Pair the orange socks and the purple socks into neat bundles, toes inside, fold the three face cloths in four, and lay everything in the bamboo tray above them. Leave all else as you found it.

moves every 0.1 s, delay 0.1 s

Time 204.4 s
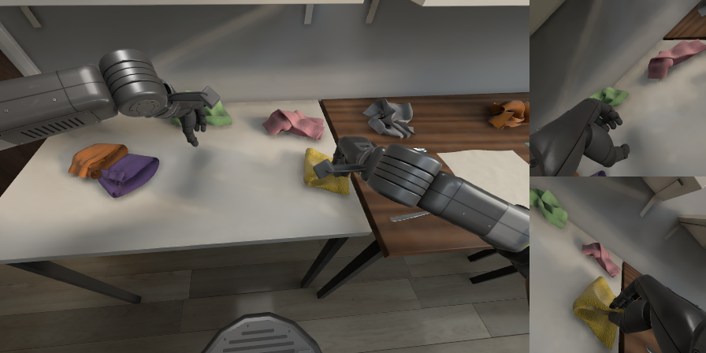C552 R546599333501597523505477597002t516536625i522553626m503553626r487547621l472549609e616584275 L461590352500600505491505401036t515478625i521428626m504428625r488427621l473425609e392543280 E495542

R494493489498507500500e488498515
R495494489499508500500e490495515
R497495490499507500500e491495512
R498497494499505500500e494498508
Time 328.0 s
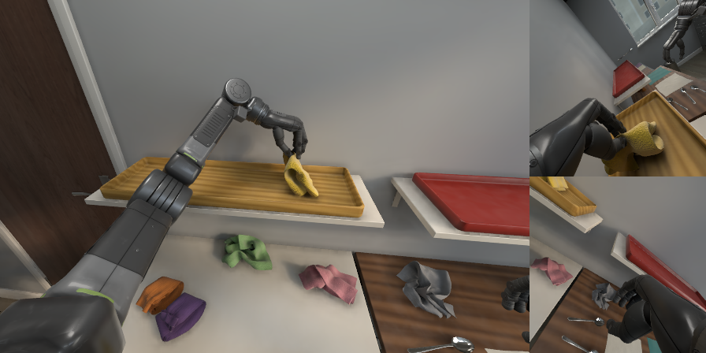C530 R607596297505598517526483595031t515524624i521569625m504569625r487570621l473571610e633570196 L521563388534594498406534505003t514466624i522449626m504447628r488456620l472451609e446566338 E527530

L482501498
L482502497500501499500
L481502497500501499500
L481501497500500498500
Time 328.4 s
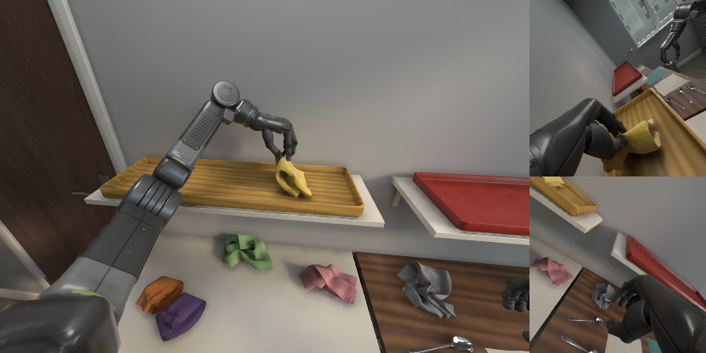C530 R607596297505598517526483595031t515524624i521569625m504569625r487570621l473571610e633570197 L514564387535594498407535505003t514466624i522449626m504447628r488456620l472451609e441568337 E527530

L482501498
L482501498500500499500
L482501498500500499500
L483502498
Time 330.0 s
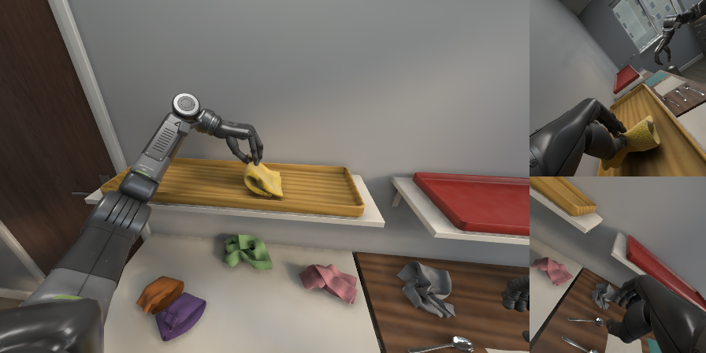C530 R607596297505598517526483595031t515524624i521569625m504569625r487570621l473571610e634570197 L492568387542591498409542505003t515466624i522448626m504447628r488456620l472451609e426574333 E527530

hold
hold
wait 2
L501498498
hold
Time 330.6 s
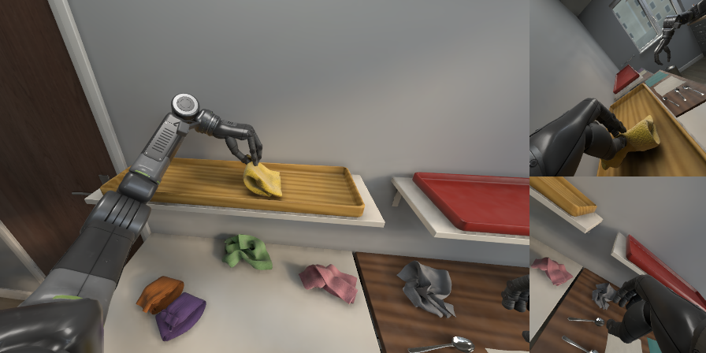C530 R607596297505598517526483595031t515524624i521569625m504569625r487570621l473571610e634570197 L492568387542591498409542505003t515466624i522448626m504447628r488456620l472451609e426574333 E527530

L501499498
hold
hold
L499498499500500499500
L499498499500500498500
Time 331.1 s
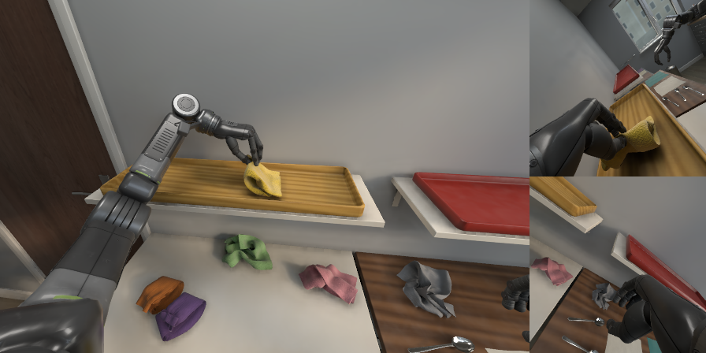C530 R607596297505598517526483595031t515524624i521569625m504569625r487570621l473571610e634570197 L493568387542591498409542505003t515466624i522448626m504447628r488456620l472451609e426575333 E527530

L497498499500500496500
L496498499500500494500
L495498500499500492500
L494498500499500491500
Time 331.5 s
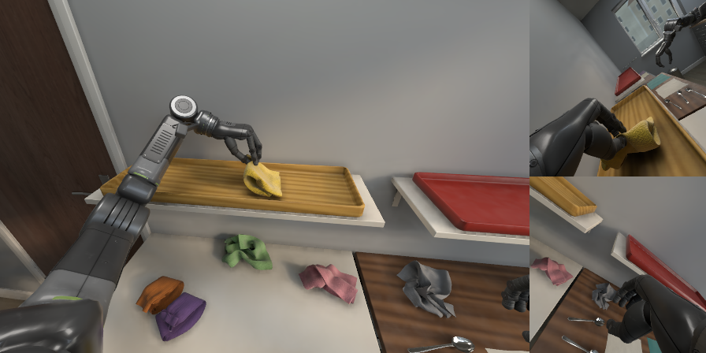C530 R607596297505598517526483595031t515524624i521569625m504569625r487570621l473571610e634570197 L492567387547588498412547505003t515466624i523448626m504447628r488456620l472451609e425577332 E527530

L492499501499500490500e492507495
L491499501500500490500
L491499501500501491500
L491499501500500491500
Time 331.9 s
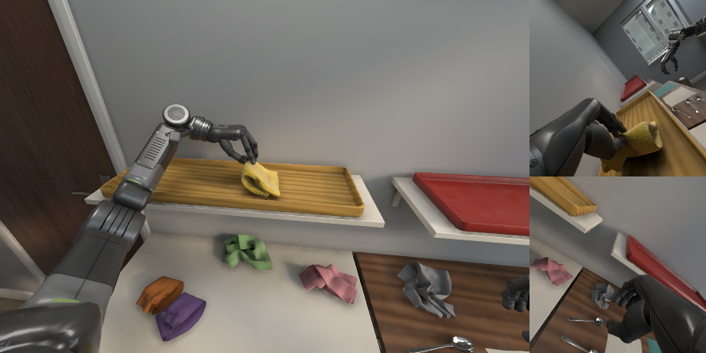C530 R607596297505598517526482595031t515524624i521569625m504569625r487570621l473571610e634570197 L490567388558581497419558504003t515465624i523448626m504447628r488456620l472451609e422580330 E527530

L490500501499500491500
L489501501499500492500
L488503501500500492500
L488505501500500493500
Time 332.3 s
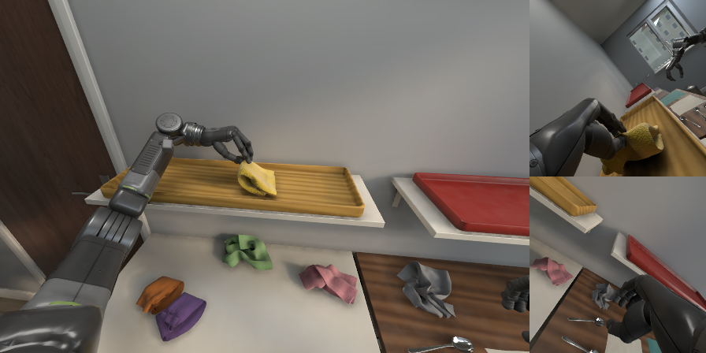C530 R607596297505598517526483595031t515524624i521569625m504569625r487570621l473571610e634570197 L486567389567574496426567504003t514465624i523448626m504447628r488456620l472451609e421583329 E527530

L488505501500500494500
L489505500500500494500
L490505500500500495500
L493504500
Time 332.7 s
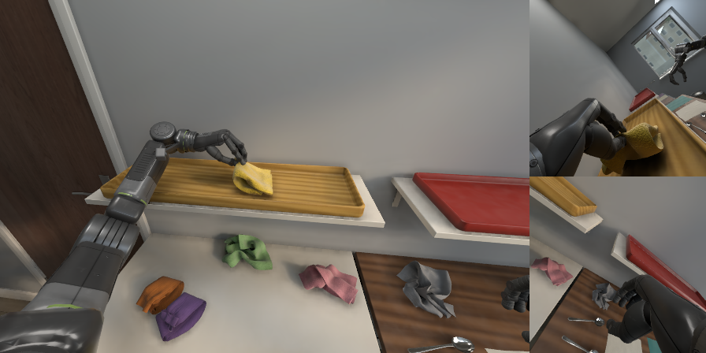C530 R607596297505598517526483595031t515524624i521569625m504569625r487570621l473571610e634570197 L482570390573568496432573503003t514465624i523448626m504446628r488456620l472451609e419586327 E527530

hold
hold
hold
hold
hold
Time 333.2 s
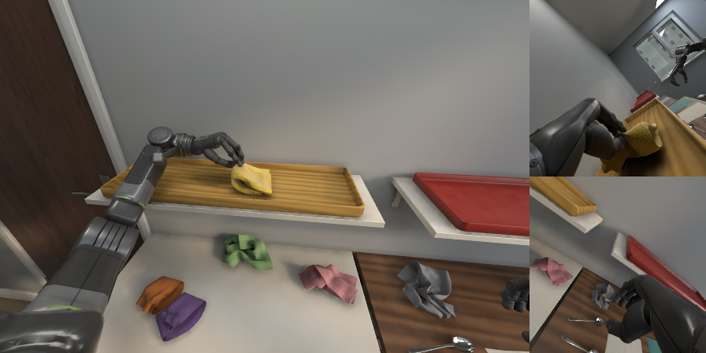C530 R607596297505598517526483595031t515524624i521569625m504569625r487570621l473571610e634570197 L481571390574567496433574504003t514465624i523448626m504446628r488456620l472451609e419586327 E527530

Le493494499
Le487489497
L499498498500500499500e484485497
L499498498e485484498
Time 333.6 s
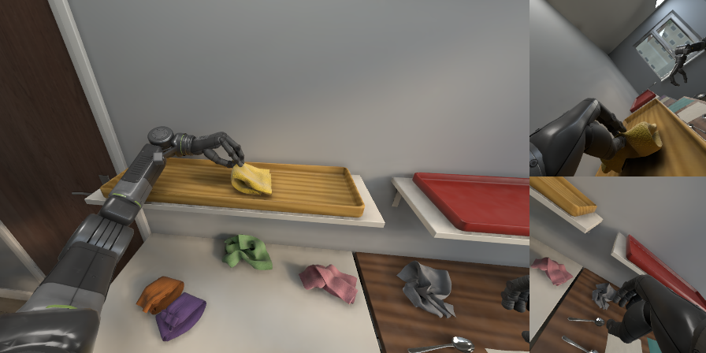C530 R607596297505598517526483595031t515524624i521569625m504569625r487570621l473571610e634570197 L481571390574567496433574504003t514465624i523448626m504446628r488456620l472451609e415583326 E527530

Le486484497
Le488484498
L500499499e490485498
Le491485498
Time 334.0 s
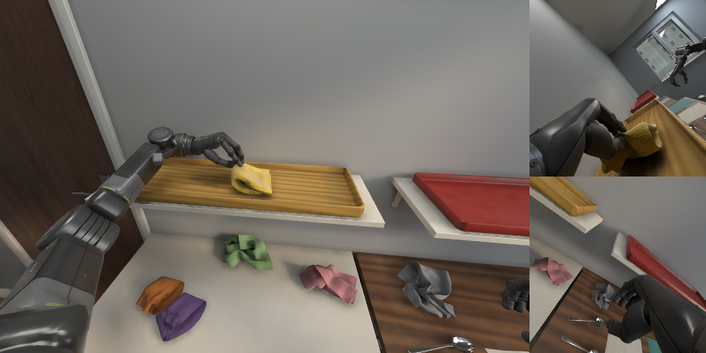C530 R607596297505598517526482595031t515524624i521569625m504569625r487570621l473571610e634570197 L481571390575566496434575504003t514465624i523448626m504446628r488456620l472451609e411577325 E527530

Le492485498
Le493484499
Le494484499
Le495484500
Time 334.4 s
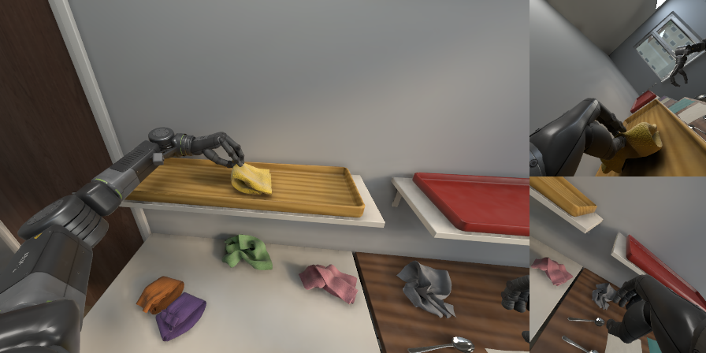C530 R607596297505598517526483595031t515524624i521569625m504569625r487570621l473571610e634570197 L481571390575566496434575504003t514465624i523448626m504446628r488456620l472451609e408570324 E527530

hold
hold
hold
hold
L498502499500500501500
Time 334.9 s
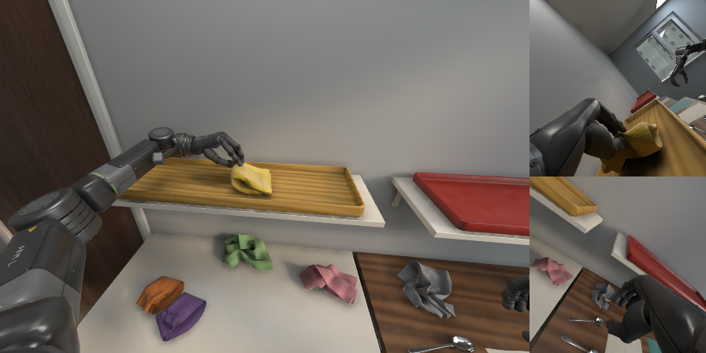C530 R607596297505598517526483595031t515524624i521569625m504569625r487570621l473571610e634570197 L481570390575566496434575504003t514465624i523448626m504446628r488456620l472451609e407568324 E527530

L496505499500500503500
L494508499500500504500
L493509499500500504500
L492510500500500503500
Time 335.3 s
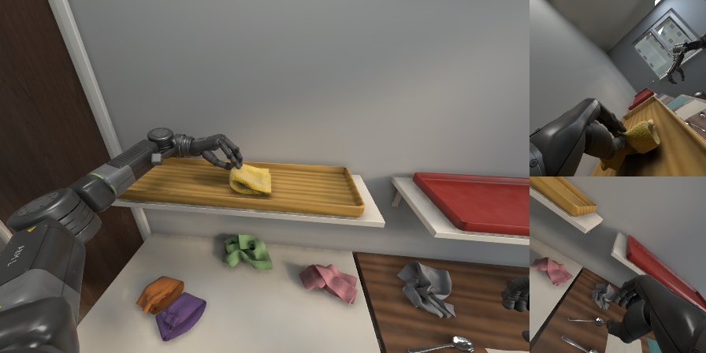C530 R607596297505598517526482595031t515524624i521569625m504569625r487570621l473571610e634570197 L479573390572570496430572503003t514465624i523448626m504446628r488456620l472451609e406568324 E527530

L491509500500500504500e501506500
L491508500500500504500
L490507500500500503500
L488506500501501503500
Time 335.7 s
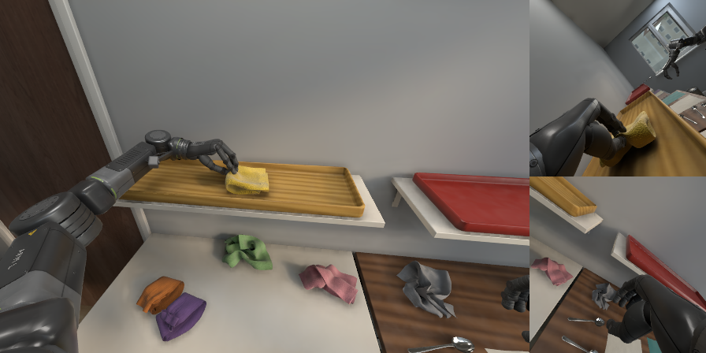C530 R607596297505598517526482595031t515524624i521569625m504569625r487570621l473571610e634570197 L475578391568573496427568503003t514465624i523448626m504446628r488456620l472451609e407570324 E527530

L487505500501501503500
L487504500500500503500e500502500
L487504500e500506499
L487503500500500502500
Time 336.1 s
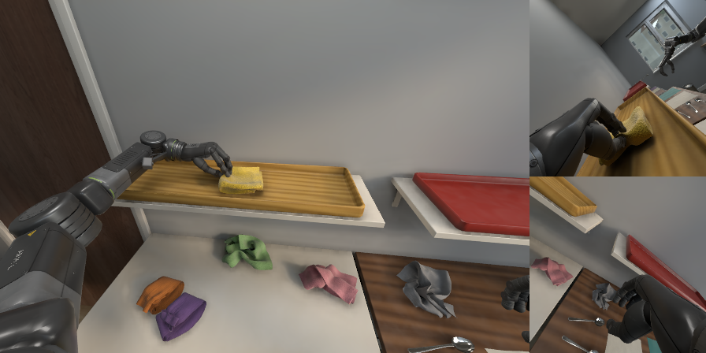C530 R607596297505598517526483595031t515524624i521569625m504569625r487570621l473571610e634570197 L469580391566575496425566504003t515465624i523448626m504446628r488456620l472451609e406570323 E527530

L487501501
L488500501501500502500
L490500500e500501500
Le500503499
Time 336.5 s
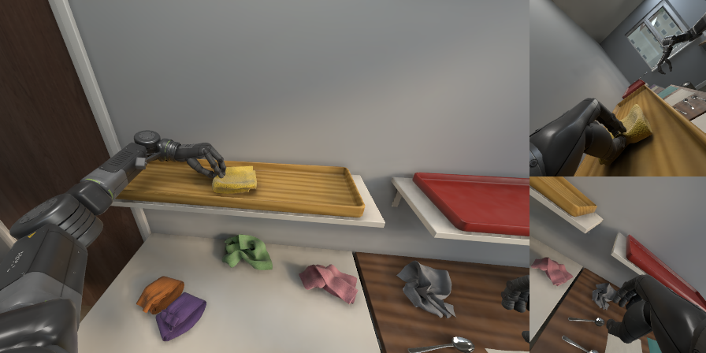C530 R607596297505598517526482595031t515524624i521569625m504569625r487570621l473571610e634570197 L465581392564577496423564504003t515465624i523448626m504446628r488456620l472451609e407571323 E527530

L498499499
hold
hold
hold
Lt503473489i497518492m500511493r500498501l499498500
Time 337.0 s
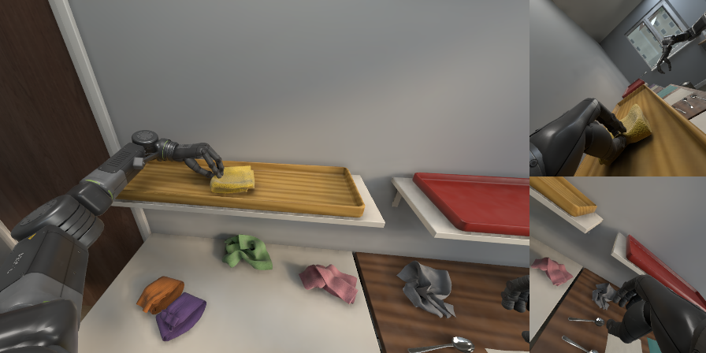C530 R607596297505598517526483595031t515524624i521569625m504569625r487570621l473571610e634570197 L464581392564577496423564504003t515465624i523448626m504446628r488456620l472451609e407571323 E527530

Lt502488495i498504497m500500496r499492501l498492501
Lt501505499i499489500m500487499r498475504l499482501
Lt502512500i501483499m501486498r499481501l500480500
Lt501514501i500484498m500488498r500481500l501486499
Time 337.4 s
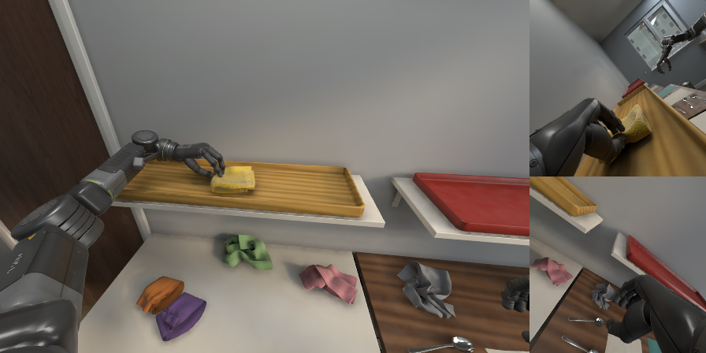C530 R607596297505598517526483595031t515524624i521569625m504569625r487570621l473571610e634570197 L464581392564577496423564504017t515469623i521438626m504436626r487437623l471435610e407571323 E527530

Li500489499m500493499r501493498l501493499
Lt500503501i500497500m500497500l501497499
Ll501498500
Lt500499500
Li500501500
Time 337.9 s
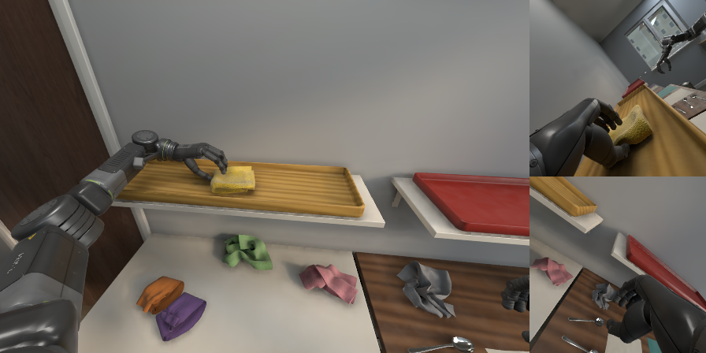C530 R607596297505598517526483595031t515524624i521569625m504569625r487570621l473571610e634570197 L464581392564577496423564504032t515477624i521430625m504430625r488430621l473427609e407571323 E527530

Lm500501500
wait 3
L495497500
L490494500500500501500
L487490501500500502500
L487488500500500503500
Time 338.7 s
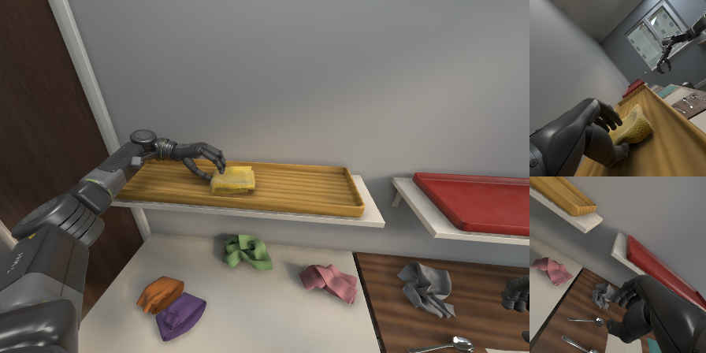C530 R607596297505598517526483595031t515524624i521569625m504569625r487570621l473571610e634570197 L462580392563577496423564504032t515477624i521430625m504430625r488430621l473427609e407570324 E527530

L490485499500499504500
L493483498500499506500
L495480497500498507500
L496479496501497508500
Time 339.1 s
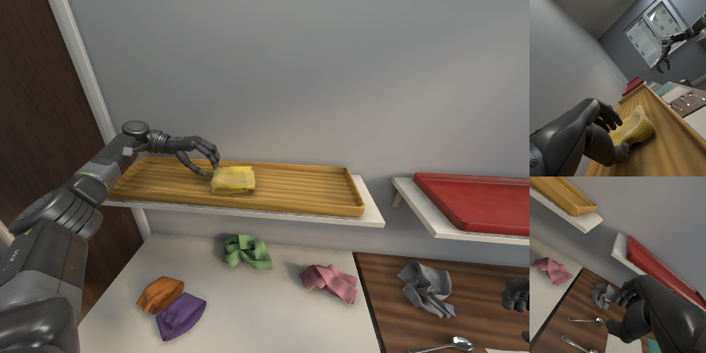C530 R607596297505598517526483595031t515524624i521569625m504569625r487570621l473571610e634570197 L458575393559581497419559503032t515477624i521430625m504430625r488430621l473427609e407566324 E527530

L496478495501495509500
L497478494500495510500
L499480495500495510500
L500482495500496509500
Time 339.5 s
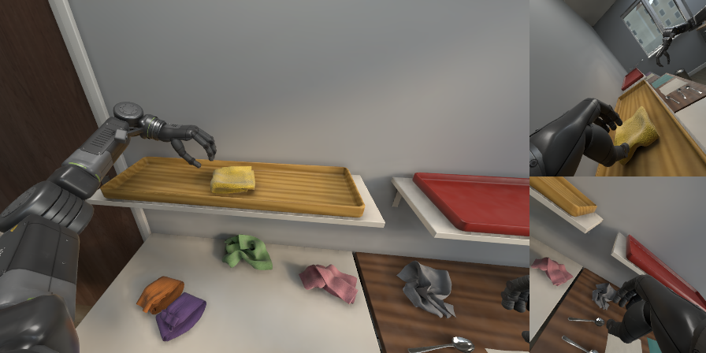C530 R607596297505598517526483595031t515524624i521569625m504569625r487570621l473571610e634570197 L456567391548588500412548498032t515477624i521430625m504430625r488430621l473427609e405562323 E527530

L500488497500497505500
hold
hold
hold
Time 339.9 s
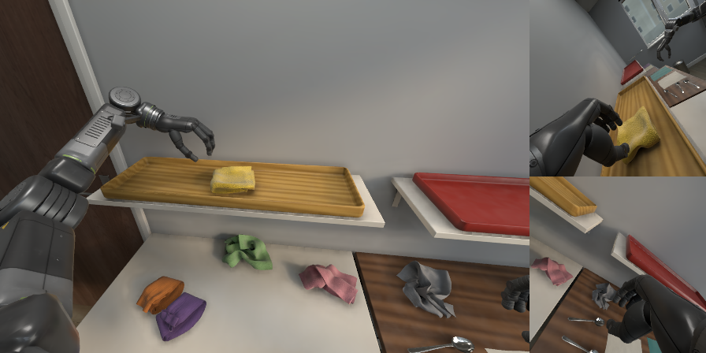C530 R607596297505598517526482595031t515524624i521569625m504569625r487570621l473571610e634570197 L455564391542591502410542495032t515477624i521430625m504430625r488430621l473427609e404560323 E527530

hold
hold
L502499499
hold
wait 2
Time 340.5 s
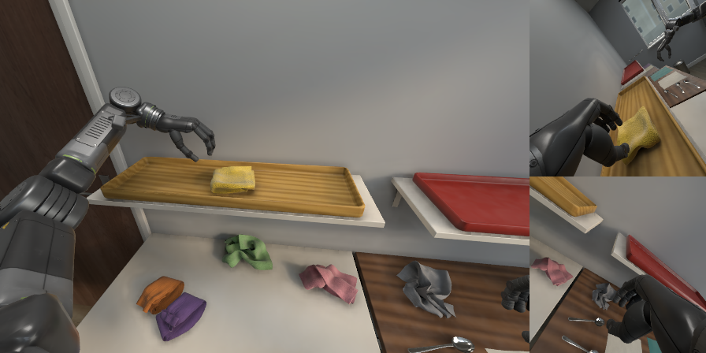C530 R607596297505598517526482595031t515524624i521569625m504569625r487570621l473571610e634570197 L456564391543590502410543495032t515477624i521430625m504430625r488430621l473427609e404560323 E527530

hold
Re500493500
Re501486497
Re501482497
Re501483496
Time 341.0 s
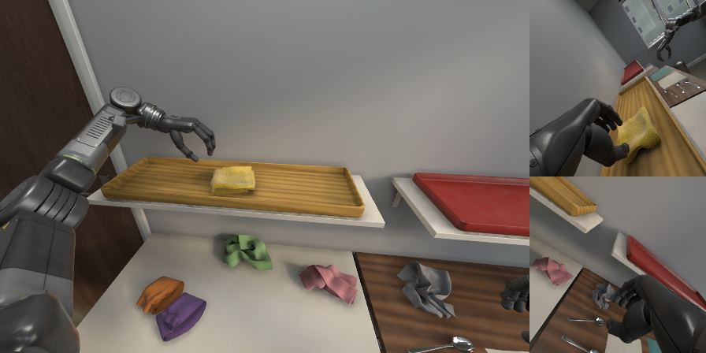C530 R607596297505598517526483595031t515524624i521569625m504569625r487570621l473571610e634566196 L456564391543590502410543495032t515477624i521430625m504430625r488430621l473427609e404560323 E527530

Re501484497
Re501485498
Re500486498 Le499500500
Re499485498
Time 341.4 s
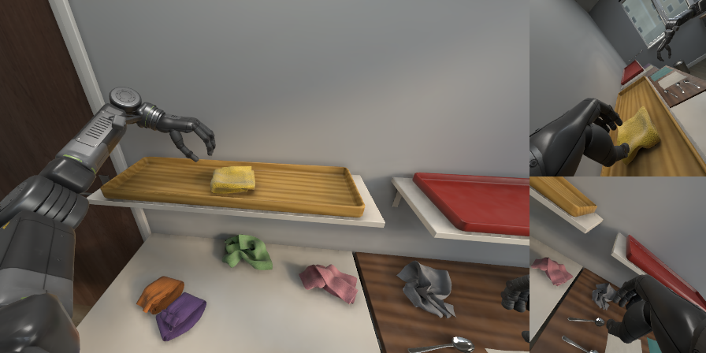C530 R607596297505598517526482595031t515524624i521569625m504569625r487570621l473571610e634560195 L456564391543590502410543495032t515477624i521430625m504430625r488430621l473427609e405560323 E527530

Re499485498
Re499485498
Re499485498
Re499484498
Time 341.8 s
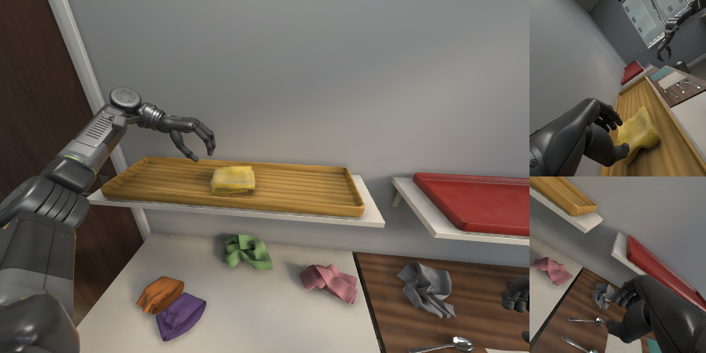C530 R607596297505598517526482595031t515524624i521569625m504569625r487570621l473571610e634554194 L456564391543590502410543495032t515477624i521430625m504430625r488430621l473427609e405560323 E527530

Re498485501
Re498484500
Re498484499
Re497482500
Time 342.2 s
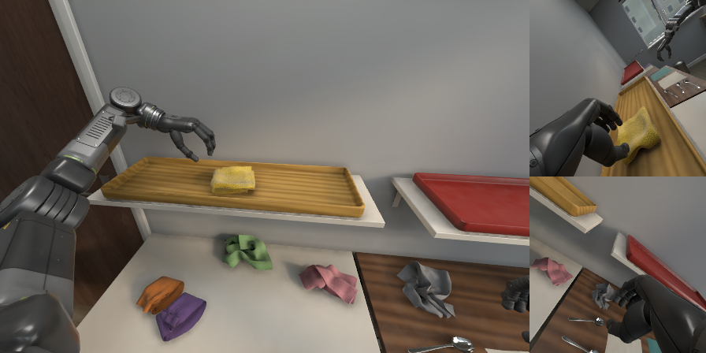C530 R607596297505598517526482595031t515524624i521569625m504569625r487570621l473571610e633548194 L456564391543590502410543495032t515477624i521430625m504430625r488430621l473427609e405560323 E527530

Re497481499
Re496479501
Re495478502
Re494475501
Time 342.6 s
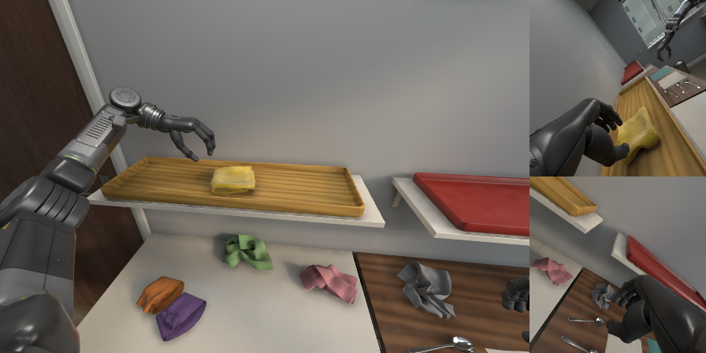C530 R607596297505598517526482595031t515524624i521569625m504569625r487570621l473571610e631540195 L456564391543590502410543495032t515477624i521430625m504430625r488430621l473427609e405560323 E527530

R499496499501499500500e493477501
R496488502502496499500
R492480504504494499500
R490475506505492499500
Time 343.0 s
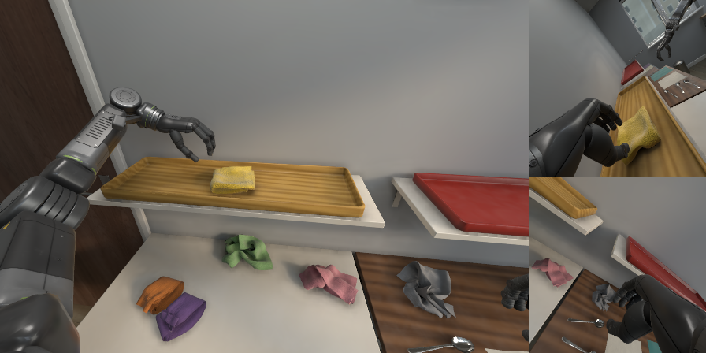C530 R606593298505598519522481595031t515524624i521569625m504569625r487570621l473571610e630533194 L456564391543590502410543495032t515477624i521430625m504430625r488430621l473427609e405560323 E527530

R489471507507491499500
R488469509507490499500
R486469511507490499500e496490500
R485469513507489499500e495487503
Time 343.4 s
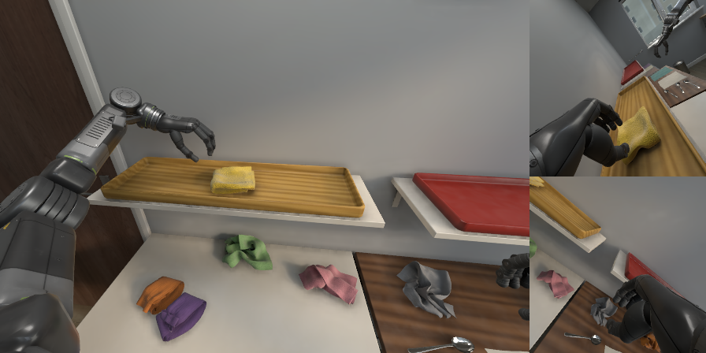C530 R601582302503596528510472595031t515524624i521569625m504569625r487570621l473571610e628531194 L456564391543590502410543495032t515477624i521430625m504430625r488430621l473427609e405561323 E527530

R484471514508489500500e495488506
R484474515508489500500
R483480517507489501500
R482487518507488501500
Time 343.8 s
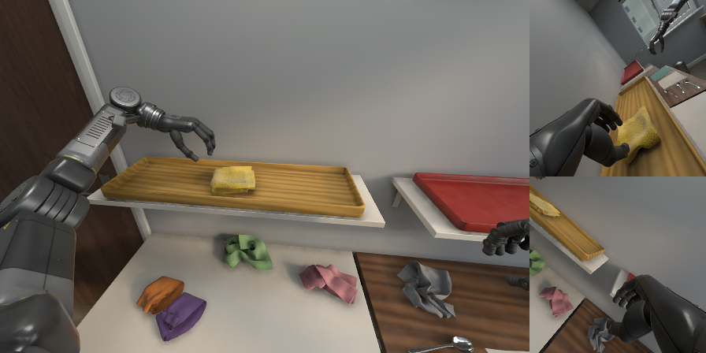C530 R594571308499593537496463593031t515524624i521569625m504569625r487570621l473571610e627526197 L456564391543590502410543495032t515477624i521430625m504430625r488430621l473427609e405560323 E527530

R482493520506488502500
R481496521506488502500
R481499523506489502500
R480499524507489502500
